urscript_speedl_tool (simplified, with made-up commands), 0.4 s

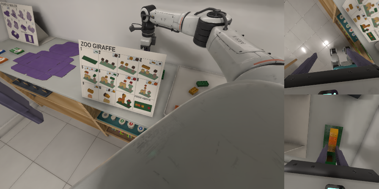R 30 414 602, 0 100 0, 26 0 97, 30. L -277 204 61, 0 100 0, 80 0 60, 128. Base. Head -37 52. Camera 499, 0 78 62, 100 0 0

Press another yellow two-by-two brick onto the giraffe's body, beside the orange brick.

right: speedl(in_tool([0.000, 0.000, -0.013, -0.01, 0.00, -0.02]), a=5)
right: rq_move(171)
left: speedl(in_tool([0.000, 0.000, 0.000, 0.00, 0.00, 0.00]), a=5)
left: rq_move(0)
set_base([0.000, 0.000, 0.000])
set_head([0.00, 0.00])
